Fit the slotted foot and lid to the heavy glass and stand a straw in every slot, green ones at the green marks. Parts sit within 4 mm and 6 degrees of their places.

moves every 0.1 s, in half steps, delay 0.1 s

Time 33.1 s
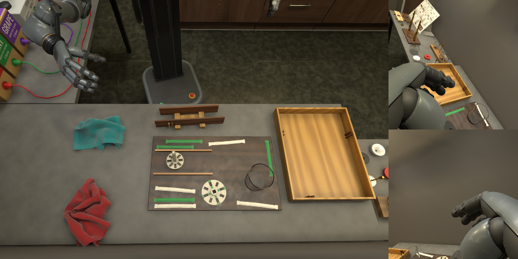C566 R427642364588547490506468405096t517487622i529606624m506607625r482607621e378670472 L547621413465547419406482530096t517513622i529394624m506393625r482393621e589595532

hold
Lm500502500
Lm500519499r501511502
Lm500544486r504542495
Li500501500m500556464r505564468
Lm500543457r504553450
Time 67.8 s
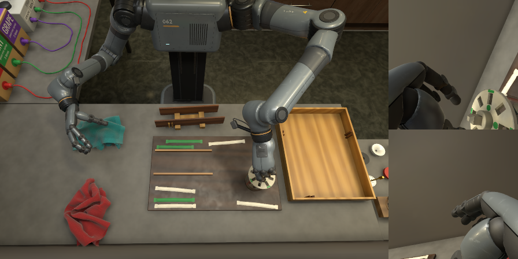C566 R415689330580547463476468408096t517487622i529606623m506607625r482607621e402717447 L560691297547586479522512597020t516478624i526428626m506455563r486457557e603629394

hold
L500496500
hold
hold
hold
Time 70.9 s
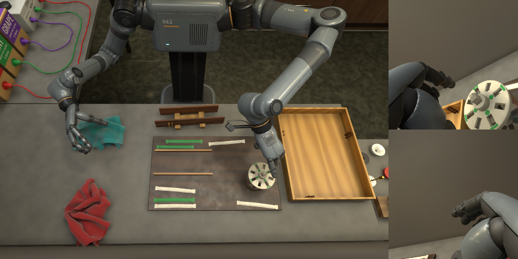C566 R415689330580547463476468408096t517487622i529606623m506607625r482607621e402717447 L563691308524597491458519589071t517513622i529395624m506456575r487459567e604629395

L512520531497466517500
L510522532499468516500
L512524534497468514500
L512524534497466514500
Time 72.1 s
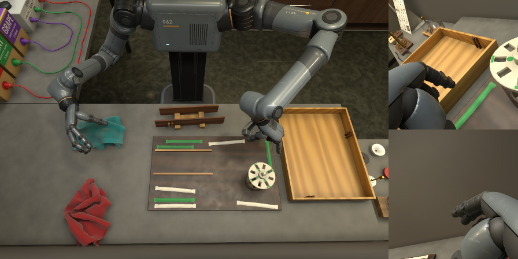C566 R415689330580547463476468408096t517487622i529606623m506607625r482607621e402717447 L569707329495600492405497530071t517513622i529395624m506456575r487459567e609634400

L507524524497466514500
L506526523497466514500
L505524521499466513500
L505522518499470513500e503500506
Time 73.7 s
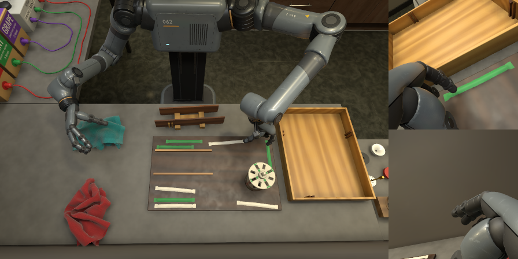C566 R415689330580547463476468408096t517487622i529606623m506607625r482607621e402717447 L563716335478596482403477496053t517501624i528406625m506456575r487459567e609637400

L429488467493538504500t500499497i499512485
L433486463492538506500t500495492i499511489
L436486460492538506500t500489485i499510494
L439486460492538506500t500489485i499510498
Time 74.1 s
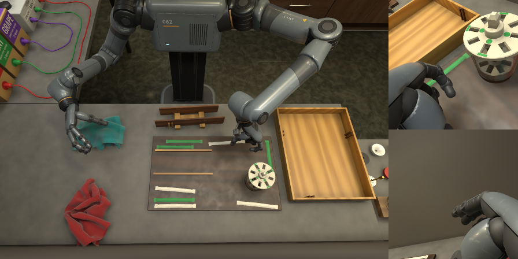C566 R415689330580547463476468408096t517487622i529606623m506607625r482607621e402717447 L548713328471594484406475524039t517495622i527423611m506456575r487459567e605638393

L441486457492538506500t500490490i499510500
L446488456493536504500t500490496i500505500
L448492453493536504500t500490499i500504500
L450496451490538504500t500496500
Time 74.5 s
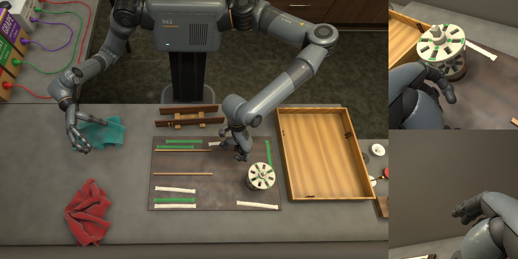C566 R415689330580547463476468408096t517487622i529606623m506607625r482607621e402717447 L535710319463592488417474550020t517482608i526434609m506456575r487459567e601639388

L454498450490538504500t500500499i500504498m500500498r500500498e481508479
L455502448492536503500t500501500i500501500m500500499r500501500e476506476
L457506447492536503500t500497500m500500501
L457512447490538504500m500500501r500500501
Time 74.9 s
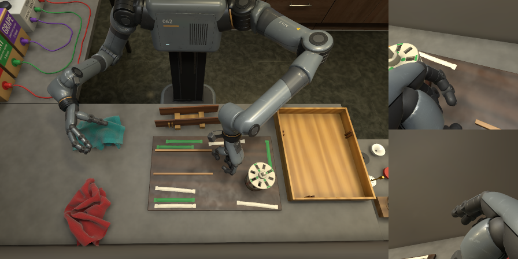C566 R415689330580547463476468408096t517487622i529606623m506607625r482607621e402717447 L524710308459591494435475572014t517477607i525437608m506456574r487459566e596641383

L459518444489536503500t500495500
L461526445487536502500t500499499i500501499
L461530445486536503500t500497499i500504499m500500497r500500498
L461536445486534503500t500501500i500501500m500500499r500501500
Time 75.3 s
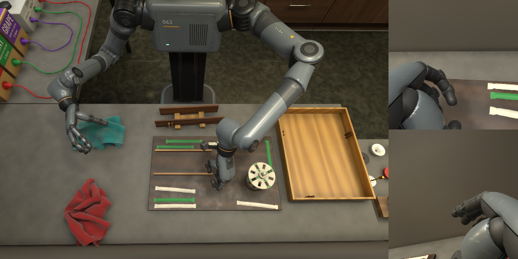C566 R415689330580547463476468408096t517487622i529606623m506607625r482607621e402718447 L514713297456590499458481589010t517473608i525436609m506456575r487460567e590646377

L465536450486530503500t500498500i500502500r500500499
L471534458487526502500i500497501m500500502r500500501
L480526472489518500500t500499500
L487518482493512502500
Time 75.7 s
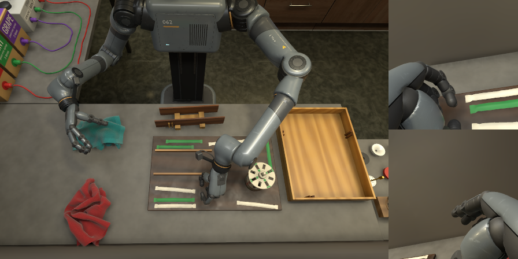C566 R415689330580547463476468408096t517487622i529606623m506607625r482607621e402718447 L507720286455589501480489597008t517472607i525438608m506456574r487460566e583655373

hold
L500504497
hold
hold
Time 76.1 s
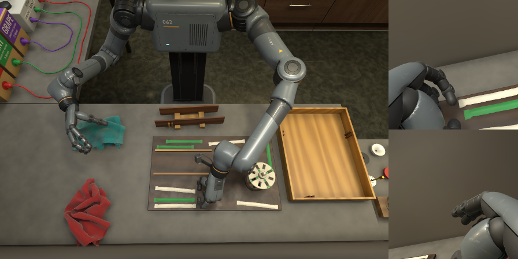C566 R415689330580547463476468408096t517487622i529606623m506607625r482607621e402718447 L505722284454589501486492599009t517471607i526436609m506456575r487460566e581658372

L496502499
L490508496
L482514493
L474522492
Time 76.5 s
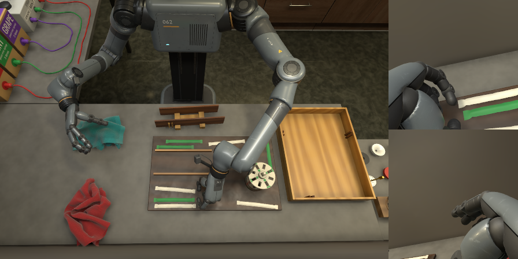C566 R415689330580547463476468408096t517487622i529606623m506607625r482607621e402718447 L504723283454589501485492599009t517471607i526436609m506456575r487460566e580658372

L469526489
L467528488
L474528489499502499500
L482528493
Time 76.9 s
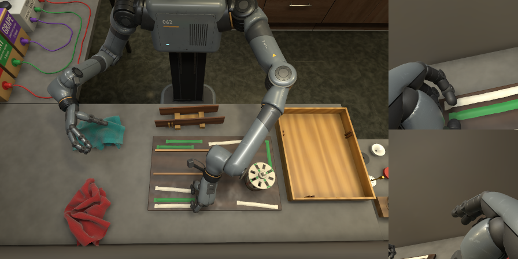C566 R415689330580547463476468408096t517487622i529606623m506607625r482607621e402718447 L498728281454589501486492599009t517471607i526436609m506456575r487460566e574662369

L490524496
L496518499
L499516501
L501518501
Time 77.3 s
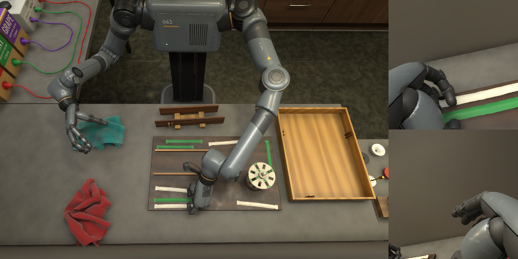C566 R415689330580547463476468408096t517487622i529606623m506607625r482607621e402718447 L495732280454589500486493599008t517471607i525437608m506456575r487460566e570664368

Li500498502
hold
Li500497503
Li500497504
L501514504t500498500i500499503
L501506504t500495500i500502502
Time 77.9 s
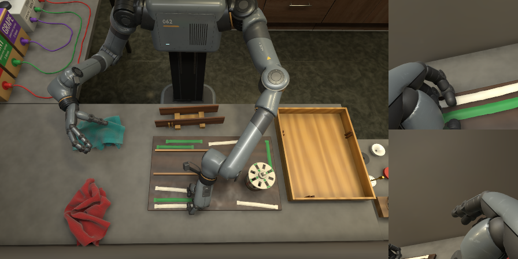C566 R415689330580546463476468408096t517487622i529606623m506607625r482607621e402718447 L495733279454589499486494599008t517471607i525438607m506456575r487460566e570664368

L501500501i500503501
L501500501i500504501
Lt500497500i500504501
Li500504500
